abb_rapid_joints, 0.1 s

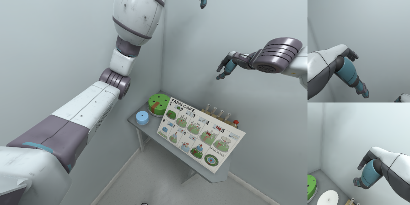R joints 117 70 -105 122 -133 54 -99, 693 -292 394, 34 19 -92, 94 -17 31, 19, tips 22 29 153, 23 84 154, 8 54 92. L joints 83 4 -24 100 36 -84 37, 733 -120 720, 38 -55 -74, -79 22 -57, 119, tips 22 14 152, 30 -130 154, 6 -130 154. Torso joints 559. Base. Camera 123 10 689, 70 9 -71, 13 -99 0
T_ROB_R: MoveAbsJ [117.0,70.5,-105.3,121.8,-133.3,54.3,-99.1], vmax, fine, tool0;
T_ROB_R: g_MoveTo 19.5;
T_ROB_R: Set_thumb [21.8,29.1,152.8];
T_ROB_R: Set_index [23.0,83.8,154.1];
T_ROB_R: Set_middle [8.2,54.2,92.4];
T_ROB_L: MoveAbsJ [83.2,4.0,-24.4,99.8,36.1,-84.0,37.0], vmax, fine, tool0;
T_ROB_L: g_MoveTo 119.0;
T_ROB_L: Set_thumb [21.5,13.6,151.9];
T_ROB_L: Set_index [29.9,-129.6,153.6];
T_ROB_L: Set_middle [5.8,-130.1,154.5];
Set_torso [558.5];
Set_base [0.0,0.0,0.0];

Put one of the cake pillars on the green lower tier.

T_ROB_R: MoveAbsJ [115.0,69.5,-108.3,119.1,-134.4,50.4,-106.9], vmax, fine, tool0;
T_ROB_R: g_MoveTo 18.0;
T_ROB_R: Set_thumb [21.6,31.4,152.9];
T_ROB_R: Set_index [22.9,82.8,154.8];
T_ROB_R: Set_middle [9.1,54.3,93.0];
T_ROB_L: MoveAbsJ [83.1,4.1,-24.4,99.7,36.1,-84.0,37.0], vmax, fine, tool0;
T_ROB_L: Set_thumb [21.3,13.5,151.9];
T_ROB_L: Set_index [29.9,-129.5,153.6];
